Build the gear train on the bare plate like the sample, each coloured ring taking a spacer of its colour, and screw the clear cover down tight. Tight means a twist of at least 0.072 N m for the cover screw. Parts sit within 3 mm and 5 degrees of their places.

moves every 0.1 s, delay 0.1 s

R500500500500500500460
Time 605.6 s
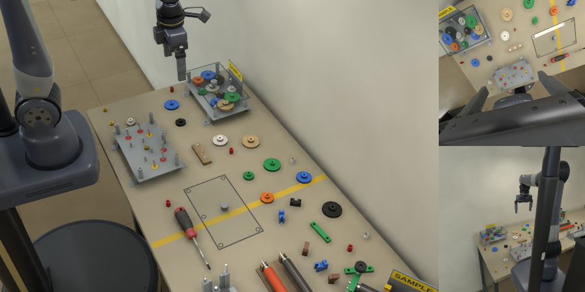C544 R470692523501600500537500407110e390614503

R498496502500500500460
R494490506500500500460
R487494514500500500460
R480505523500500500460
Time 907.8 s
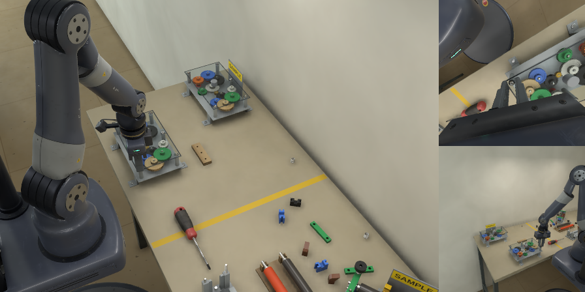C544 R443753489500600500468500595016e424619455

R500500499500468500500
R500500499
hold
R500499500500500500484
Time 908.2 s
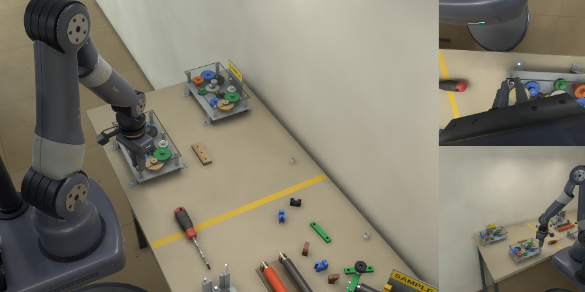C544 R443753489500600500427500569016e424619455

hold
R500500499
hold
hold
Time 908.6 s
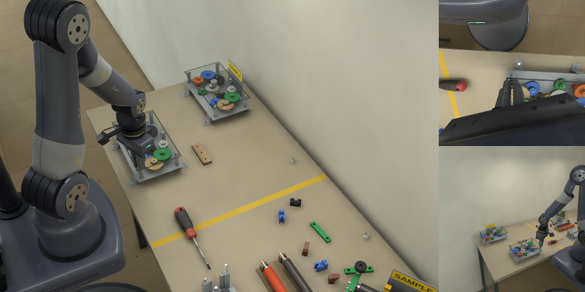C544 R443753489500600500427500569007e424619455

hold
R500500499500523500500
R500500499500546500500
R500500499500553500500
R500500499500554499500
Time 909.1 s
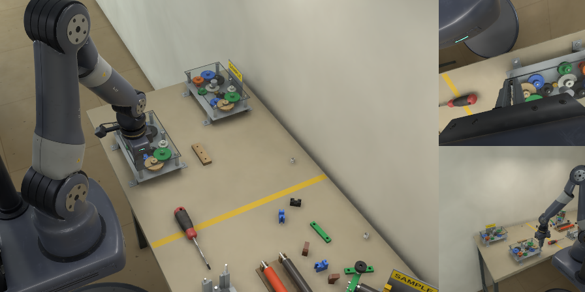C544 R443753489500600500463500593007e424619455

R500500499500555499500
R500500499500554500500
R500500499500554500500
R500500499499554500500
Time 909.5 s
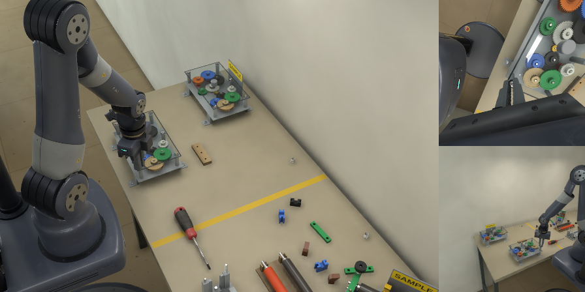C544 R443753489500600500544500590007e424619455

R500500499499554500500
R500500499500555500500
R500500499500554499500
R500500499500554499500
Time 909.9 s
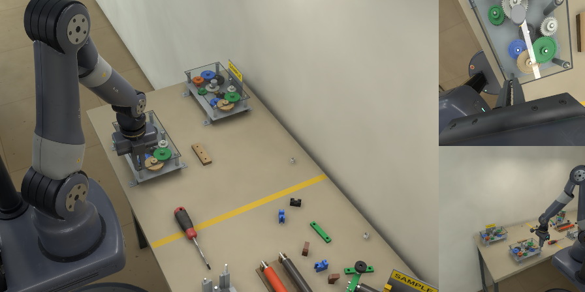C544 R443753489500600500596500529007e424619455

R500500499500554500500
R500500499500555500500
R500500499500554500500
R500500499500554500500
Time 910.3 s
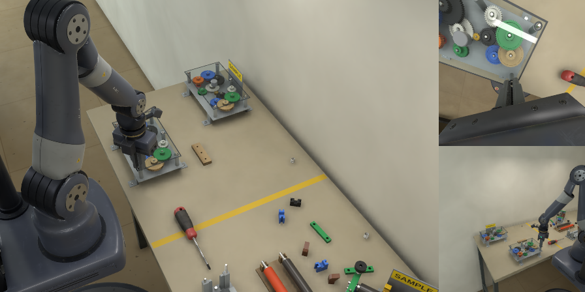C544 R443753489500600500586500449008e424619455

R500500499500554500500
R500500499500550500510
R500500499500532500500
R500500500500511500500
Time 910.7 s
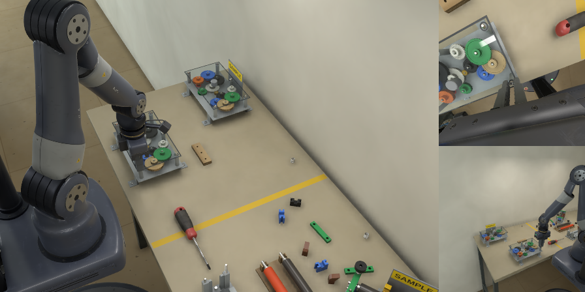C544 R443753489500600500528500404016e424619455

hold
hold
R500500499
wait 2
R501492499500499500500
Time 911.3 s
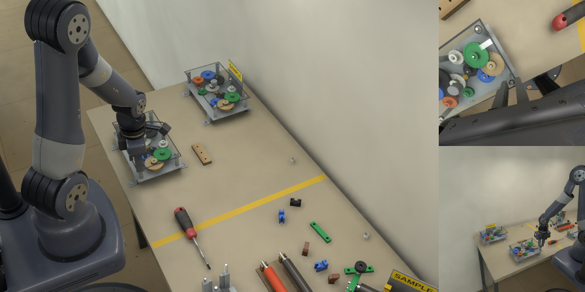C544 R443753489500600500524500403018e425619455

R502485497499496502526
R507482488497484508500
R514483479494471513500
R520488472492465515500
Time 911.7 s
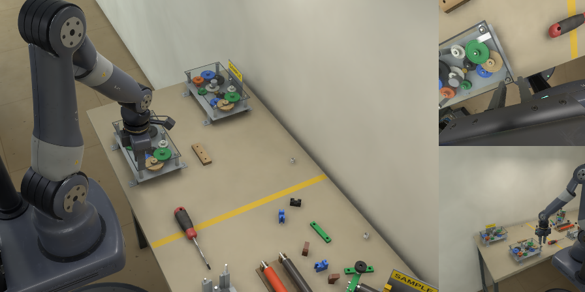C544 R446747486492600496541499409032e424618451

R524495467490464515500
R527501465487463513500
R529505464485462511500
R530509464483463508500
